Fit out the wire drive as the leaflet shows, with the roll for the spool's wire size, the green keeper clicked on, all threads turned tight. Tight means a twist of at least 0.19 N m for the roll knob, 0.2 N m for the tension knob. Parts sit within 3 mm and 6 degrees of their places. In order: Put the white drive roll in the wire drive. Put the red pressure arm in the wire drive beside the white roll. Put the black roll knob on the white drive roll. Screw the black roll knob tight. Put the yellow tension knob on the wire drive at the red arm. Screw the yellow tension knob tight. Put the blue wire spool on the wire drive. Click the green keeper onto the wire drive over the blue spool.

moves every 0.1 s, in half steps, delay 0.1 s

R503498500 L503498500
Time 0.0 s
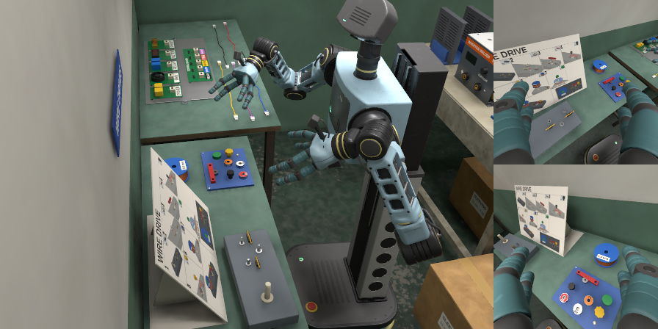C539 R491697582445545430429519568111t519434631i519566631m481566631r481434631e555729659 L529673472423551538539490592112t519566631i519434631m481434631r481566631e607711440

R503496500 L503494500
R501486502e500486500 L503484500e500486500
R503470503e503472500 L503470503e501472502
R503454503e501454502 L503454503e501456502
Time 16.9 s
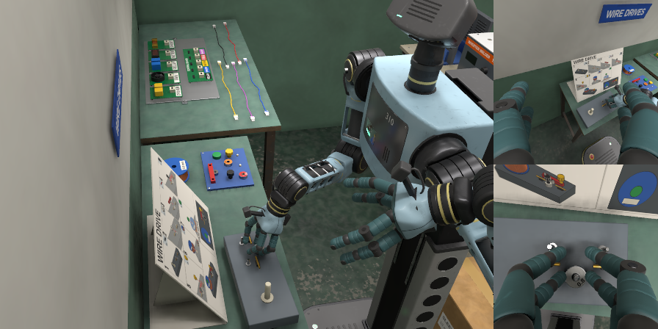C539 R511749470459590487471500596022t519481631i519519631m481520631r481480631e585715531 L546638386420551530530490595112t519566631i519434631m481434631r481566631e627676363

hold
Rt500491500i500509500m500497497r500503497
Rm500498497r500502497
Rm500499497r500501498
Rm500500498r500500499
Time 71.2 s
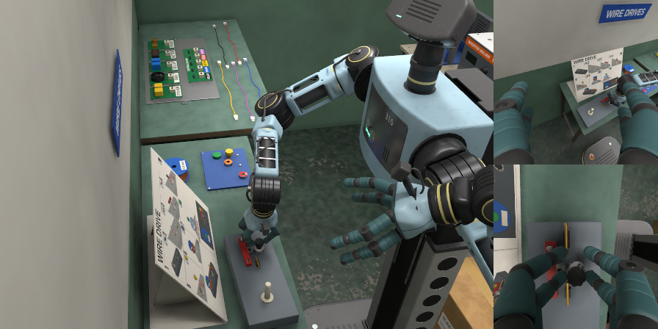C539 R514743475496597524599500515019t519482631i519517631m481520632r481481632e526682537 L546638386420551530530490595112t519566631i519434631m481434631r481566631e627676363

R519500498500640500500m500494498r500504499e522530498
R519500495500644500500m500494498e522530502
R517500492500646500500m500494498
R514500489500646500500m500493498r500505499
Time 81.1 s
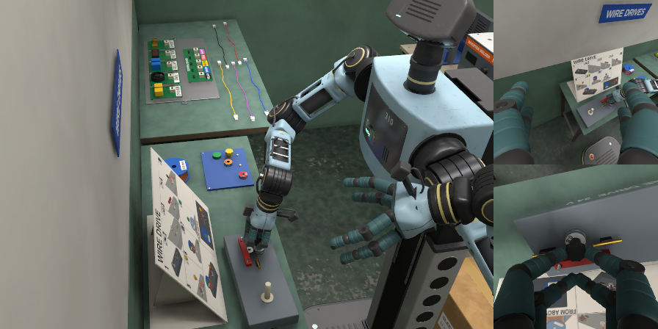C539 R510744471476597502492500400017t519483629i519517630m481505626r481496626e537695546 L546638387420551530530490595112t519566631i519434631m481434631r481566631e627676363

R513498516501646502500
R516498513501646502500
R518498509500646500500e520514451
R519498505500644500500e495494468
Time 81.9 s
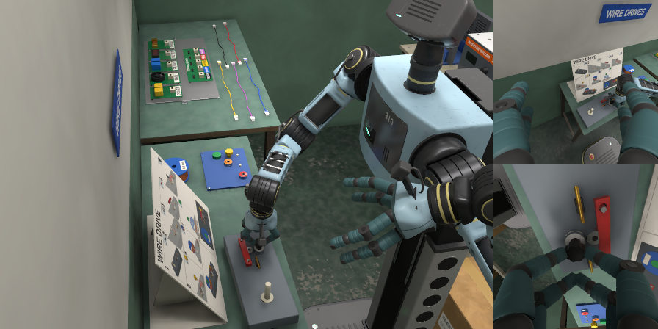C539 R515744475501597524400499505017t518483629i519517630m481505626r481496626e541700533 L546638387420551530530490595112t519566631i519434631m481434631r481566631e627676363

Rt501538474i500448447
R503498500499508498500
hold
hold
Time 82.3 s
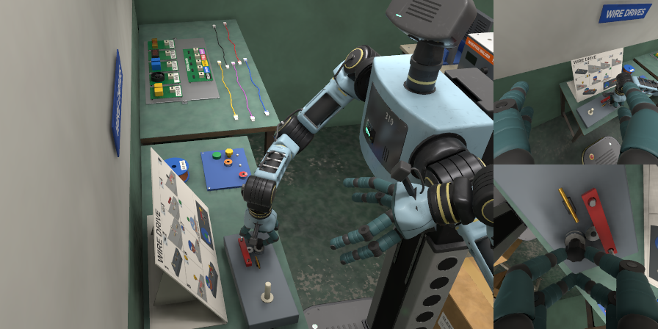C539 R516744475505597524403499523017t517483629i519517630m481505626r481496626e540699533 L546638387420551530530490595112t519566631i519434631m481434631r481566631e627676363

Rt501530482i500454464m500467471r500533470
Rt501511496i500481492m500487493r500513493
Rt500499500i500501500m500501500r500499500
Rt500497500i500503500m500503500r500497500
Rt500496500i500505500m500504500r500496500
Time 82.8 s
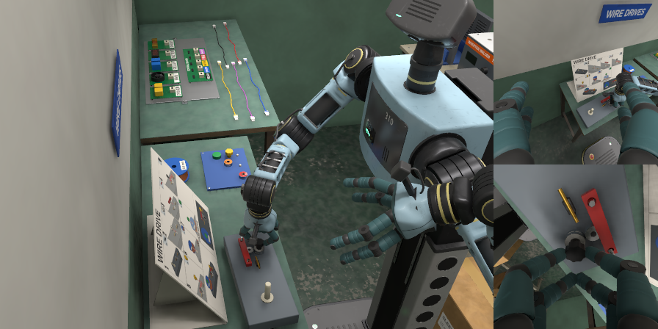C539 R516744475505597524403500524021t517481629i519519631m481507627r481494627e540699533 L546638386420551530530490595112t519566631i519434631m481434631r481566631e627676363

Rt501491501i500508500m500514503r500485503
Rt501491501i500508500m500515503r500484503
Rt501496501i500505500m500514503r500485503
Rm500509502r500490502
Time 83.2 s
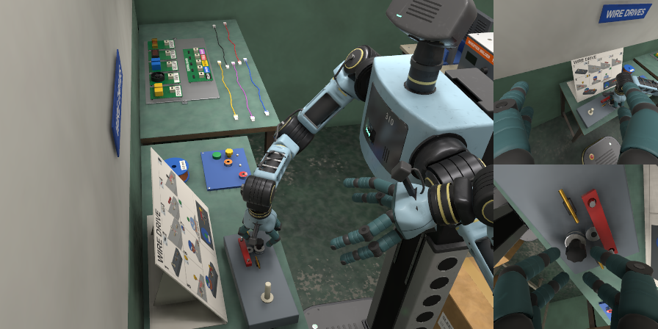C539 R516744475506597524403500525037t518473630i519527631m481519629r481481629e540699532 L546638386420551530530490595112t519566631i519434631m481434631r481566631e627676363

Rm500506502
hold
hold
R501480502e481484505
R499464508e464468516
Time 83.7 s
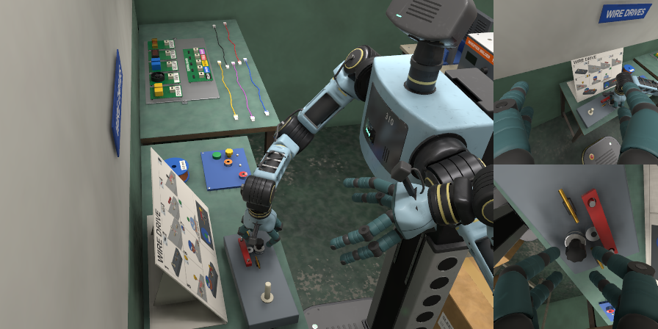C539 R516744475506597524403500525038t518473631i519527631m481526631r481474631e540699532 L546638386420551530530490595112t519566631i519434631m481434631r481566631e627676363

R493460536497504503500e457460552
R485464571494506505500e462456590
R477474608489512509500e470450629
R473482632487514513500e483436655
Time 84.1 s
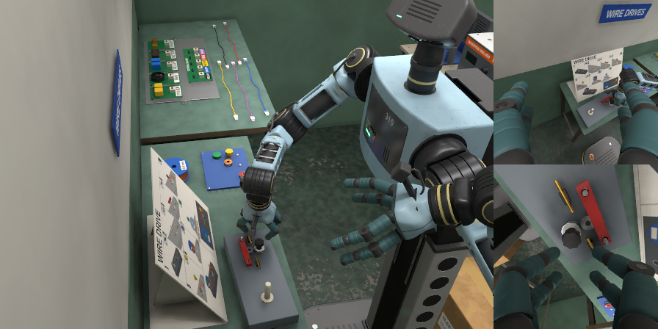C539 R514739479504597522403498526038t518473631i519527631m481526631r481474631e535694539 L546638386420551531530490595112t519566631i519434631m481434631r481566631e627676363

R471488646484518513500e505432666
R471490652483520514500e532436664
R471492652480522513500e555440658
R470492650478522515500e575440648
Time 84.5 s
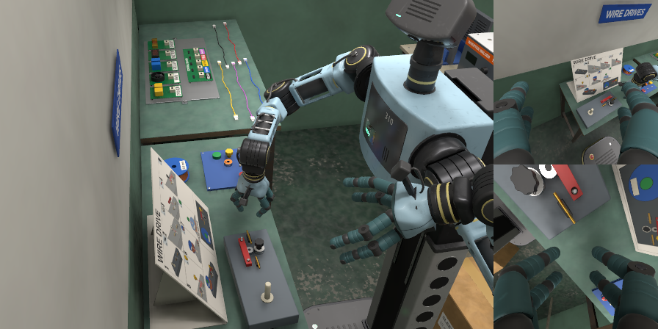C539 R509736500499599514406494534038t518473631i519527631m481526631r481474631e534684565 L546638387420551531530490595112t519566631i519434631m481434631r481566631e627676363

R468494652478522515500e591438635
R468494652477522516500
R468496652477522516500
R468496652477522516500
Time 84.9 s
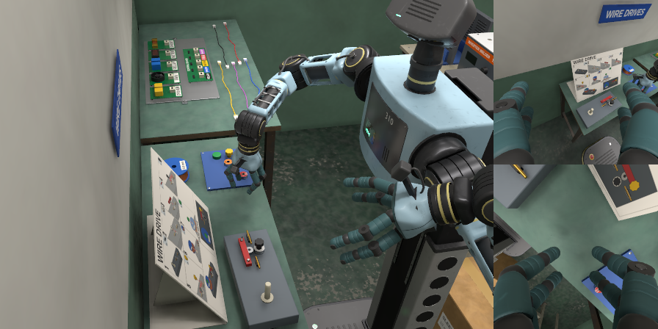C539 R503736523492600502412492547038t518473631i519527631m481526631r481474631e547674588 L546638387420551531530490595112t519566631i519434631m481434631r481566631e627676363

R468498652477524516500
R468498652476524514500
R470502650476522514500
R468502652476522512500
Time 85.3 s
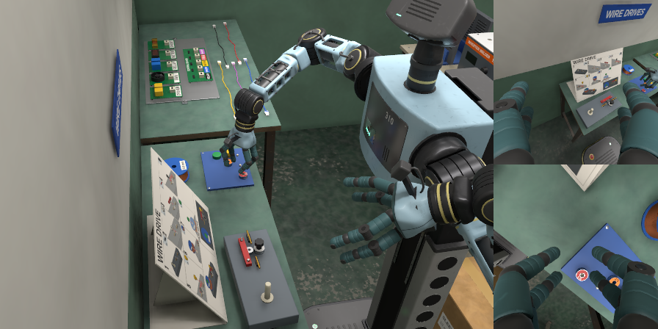C539 R498736547484598490419493559038t518473631i519527631m481526631r481474631e561659601 L546638387420551531530490595112t519566631i519434631m481434631r481566631e627676363

R468508652476520512500
R468514649479520512500
R471522636483516511500
R476534617486514508500
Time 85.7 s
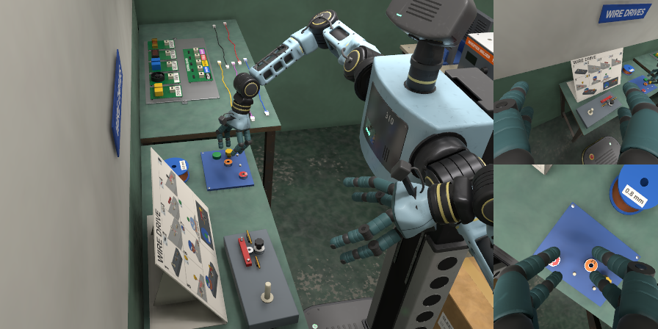C539 R492737570477595479427497568038t518473631i519528631m481526631r481474631e568648604 L546638387420551530530490595112t519566631i519434631m481434631r481566631e627676363

R482540583489510506500
R491542553491508505500
R497532525
hold
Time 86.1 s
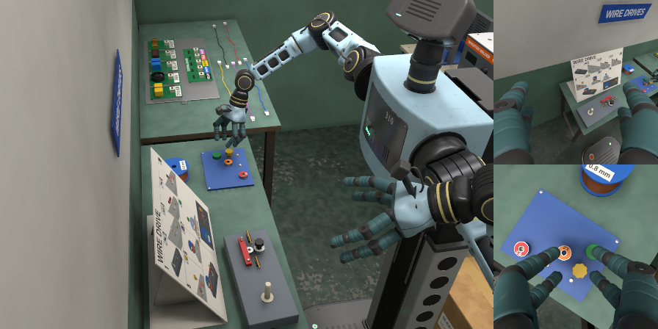C539 R488743586472592473431500573038t518473631i519528631m481526631r481474631e568650604 L546638387420551530530490595112t519566631i519434631m481434631r481566631e627676363

hold
hold
hold
hold
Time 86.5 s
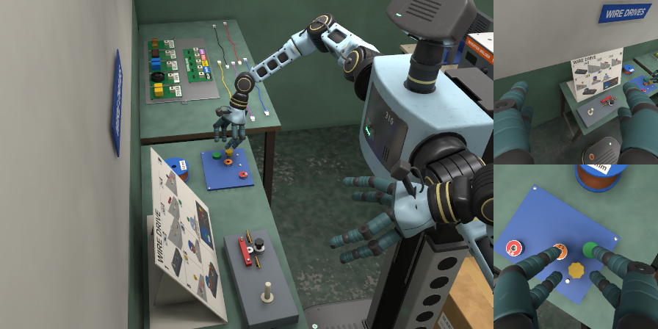C539 R488745587471592473432500574038t518473631i519528631m481526631r481474631e567651604 L546638387420551530530490595112t519566631i519434631m481434631r481566631e627676363

hold
hold
R502498499
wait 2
R502510499t500497501i500503501m500504500r500496501
R500522497500502500500
R499536498t500497500i500502500m500503500r500497500
R500542500i500501500
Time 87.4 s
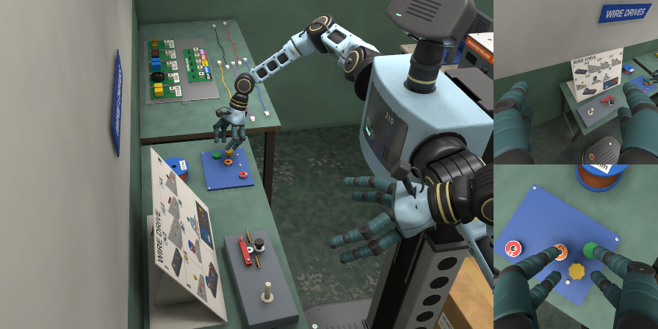C539 R488747587471592473432500574041t518471631i519529631m481529631r481471631e567652603 L546638387420551530530490595112t519566631i519434631m481434631r481566631e627676363

R500540500
R503532500
R503520500
hold
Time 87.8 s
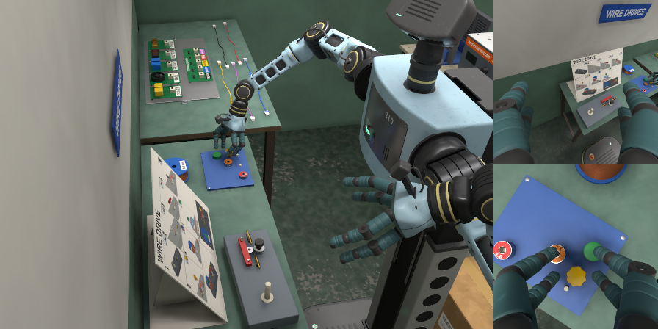C539 R488752587471592473433501574043t518470631i519530631m481530631r481470631e565657602 L546638387420551530530490595112t519566631i519434631m481434631r481566631e627676363

hold
hold
hold
Rt500512500i500488500m500489500r500511500
Rt500511498i500483496m500483496r500517496
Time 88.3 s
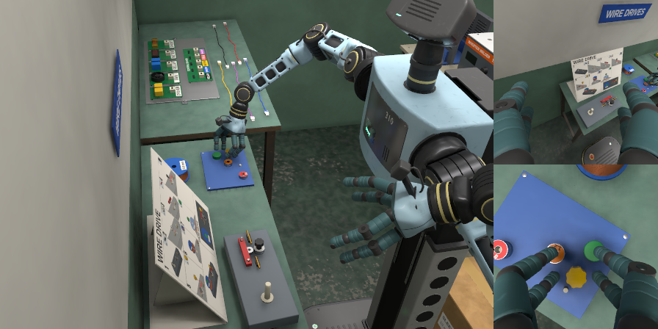C539 R488754587471592473433500574043t518470631i519530631m481530631r481470631e565658602 L546638387420551530530490595112t519566631i519434631m481434631r481566631e627676363

Rt500503500i500496500m500496500r500503500
Rt500504500i500497500m500496500r500504500
Rt500514495i500480492m500477491r500522492
Rt500531484i500457472m500456471r500544472
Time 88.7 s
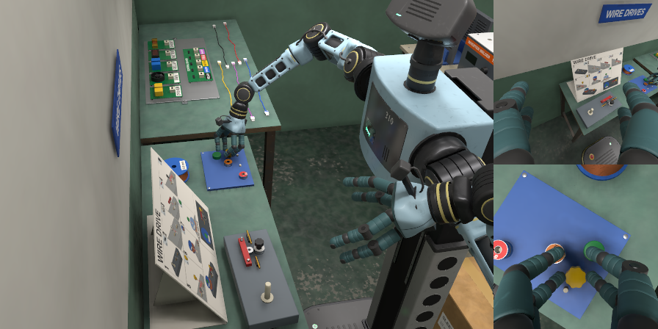C539 R488754587471592473433500574023t518480630i519520630m481521631r481479630e565658602 L546638387420551530530490595112t519566631i519434631m481434631r481566631e627676363

Rt500536474i500451453m500448451r500552452
Rt500490506i500515507m500500501r500501501
Rt500488506i500518508
Rt501488505
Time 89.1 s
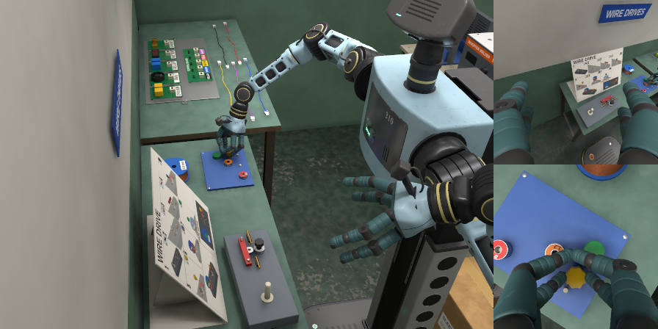C539 R488754587471592473433500574000t518490627i519505625m481519631r481480631e565658602 L546638387420551530530490595112t519566631i519434631m481434631r481566631e627676363

R502492499501500502500
R502480499501498502500t500498501m500497500r500503500
R504462492507484505500r500504500
R508442478516464510500i500501500m500496499
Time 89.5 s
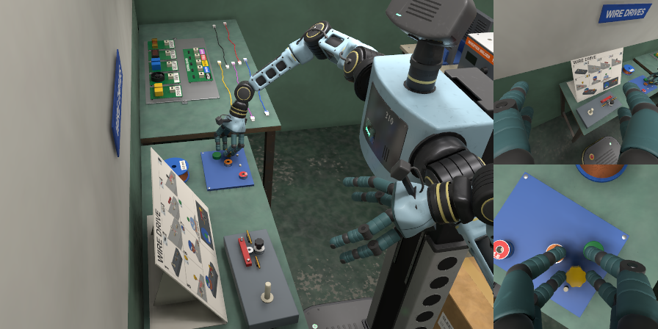C539 R488753587470592473432499574022t519480631i519519631m481521632r481479632e565657602 L546638387420551530530490595112t519566631i519434631m481434631r481566631e627676363

R515434452527438517500i500499500m500495499
R524436422537412524500t500501500r500505499
R529446399544392529500m500495499r500505498
R532460387549380530500m500494499
